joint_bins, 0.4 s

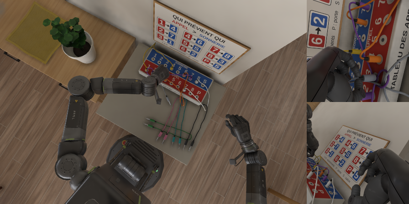R joints 98 46 -123 69 38 52 56, 611 -172 197, 33 72 -60, 25 55 80, 10, tips 17 29 106, 18 65 108, 6 43 74, -10 41 66, -21 39 60. L joints 78 44 -82 96 35 -69 27, 604 245 97, 20 46 -87, -92 40 0, 0, tips 18 -37 106, 20 -53 109, 6 -43 70, -10 -40 63, -21 -39 57. Torso joints 272. Base. Camera 339 71 1050, 12 10 -99, 64 -77 0

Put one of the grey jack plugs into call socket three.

128 127 128 127 128 128 129 28 128 128 128 128 128 128 128 128 128 128 128 128 128 128 128 122 126 127 124 122 134 131 1 128 127 128 128 128 128 128 128 125 128 128 126 128 128 126 128 128 128 128
